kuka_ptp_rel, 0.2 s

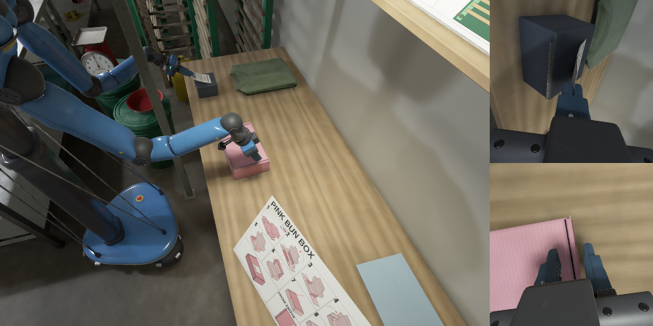R joints 17 25 83 3 -84 -6, 649 -374 143, 40 -7 -91, -17 -99 0, 32. L joints 21 8 89 45 -60 40, 628 284 125, 75 -36 -55, 55 -13 83, 0. Torso joints 755. Base. Camera 306 -927 970, 28 52 -81, 88 -48 -1

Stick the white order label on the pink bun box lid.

R: PTP_REL {A1 -0.08, A2 0.11, A3 -0.23, A4 -0.06, A5 0.09, A6 0.06}
L: PTP_REL {A1 -0.56, A2 1.38, A3 3.66, A4 -2.11, A5 -3.34, A6 4.38}
L: GRIP(0.3)
